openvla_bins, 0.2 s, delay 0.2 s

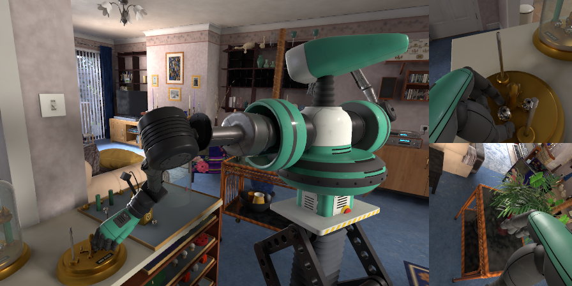R 534 -256 1213, -3 97 23, -47 -21 85, 96, tips 15 -12 123, 21 106 124, 4 106 125, -13 107 122, -28 104 102. L -335 302 712, -48 76 43, 47 -19 86, 16, tips 15 -25 124, 15 -69 126, 7 -44 68, -10 -40 61, -21 -39 55. Base. Camera 1332, 4 -97 -22

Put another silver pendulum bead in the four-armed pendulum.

128 128 128 128 128 128 255 128 128 128 128 128 128 128 128 128 128 128 128 128 128 128 129 104 123 128 128 128 44 128 128 128 128 128 128 128 128 129 128 128 129 128 128 129 128 128 128
